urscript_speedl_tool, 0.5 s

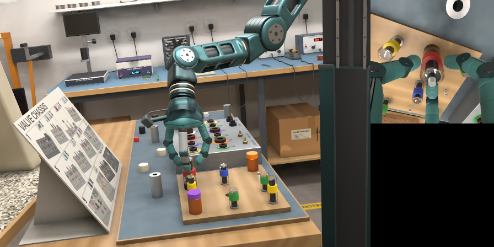R -29 361 971, 0 100 0, 11 0 99, 37, tips 0 -26 152, 24 14 152, -24 14 152. Base. Camera 452, -3 26 96, 99 10 0

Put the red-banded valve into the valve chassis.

speedl(in_tool([0.000, 0.000, 0.001, 0.00, 0.00, 0.00]), a=5)
rq_move(230)
set_thumb([0.000, 0.011, 0.000])
set_index([-0.012, -0.007, -0.002])
set_middle([0.013, -0.007, -0.001])
set_base([0.000, 0.000, 0.000])
